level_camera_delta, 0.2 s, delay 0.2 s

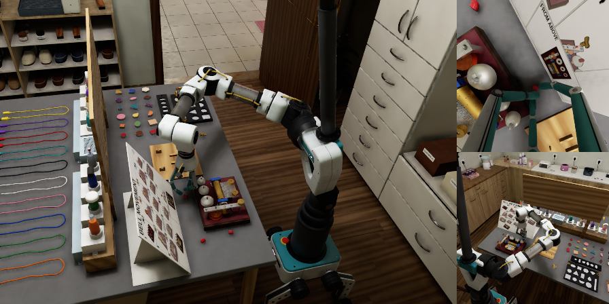R -97 1186 1072, -1 100 1, -72 -1 69, 24, tips 0 11 188, 19 11 200, -19 11 200. Base. Camera 1228, 4 67 74, 100 -6 0

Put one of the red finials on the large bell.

R500500500500500500505t500508495i499500500m500500500 B500500500
